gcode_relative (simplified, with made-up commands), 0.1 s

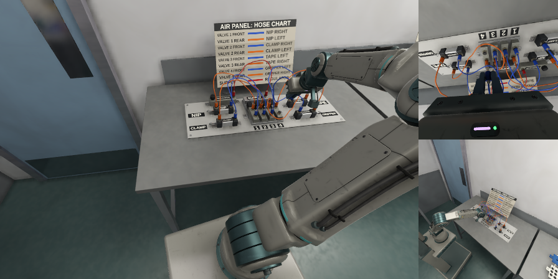R 493 -377 192, 51 -12 -85, 22 98 -1, 13. Base. Camera -3 127 657, 61 -19 -77, -30 -96 0

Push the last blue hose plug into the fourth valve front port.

G91 G1 X9.6 Y-5.3 Z-17.0 A-0.5 B-1.7 C0.9 S0.2
